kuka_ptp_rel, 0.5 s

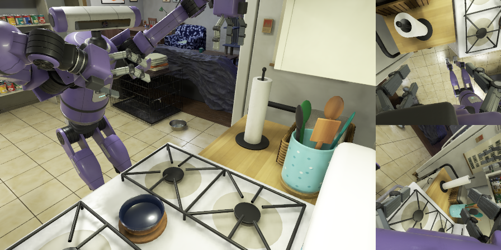R joints 62 118 -19 122 -14 51 -108, 455 -131 1219, 14 84 -52, 74 27 62, 128. L joints 161 72 -105 77 -57 107 -143, 583 220 1297, 0 0 -100, 0 -100 0, 128. Torso joints 408. Camera 1001 -587 1453, -52 71 -48, 80 59 1

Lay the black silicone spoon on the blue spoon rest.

R: PTP_REL {A1 -1.03, A2 -9.20, A3 -5.23, A4 3.88, A5 1.50, A6 -21.11, A7 4.69}
